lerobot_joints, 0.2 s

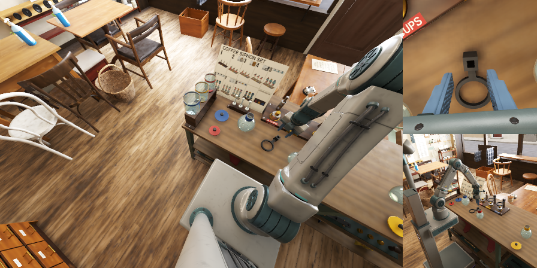R joints -1 36 -5 116 6 28 16, 514 -31 854, 1 -1 -100, -42 -91 0, 42. Torso joints 529. Base. Camera -23 183 1520, 39 23 -89, 52 -86 0
{"j1.pos": -0.8, "j2.pos": 35.8, "j3.pos": -5.5, "j4.pos": 115.8, "j5.pos": 5.9, "j6.pos": 28.1, "j7.pos": 16.0, "grip.pos": 38, "t1.pos": 529.5, "forward.pos": 0.0, "left.pos": 0.0, "turn_left.pos": 0.0}

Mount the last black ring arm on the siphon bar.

{"j1.pos": -0.6, "j2.pos": 38.0, "j3.pos": -4.9, "j4.pos": 116.7, "j5.pos": 6.4, "j6.pos": 25.5, "j7.pos": 15.9, "grip.pos": 38, "t1.pos": 529.5, "forward.pos": 0.0, "left.pos": 0.0, "turn_left.pos": 0.0}
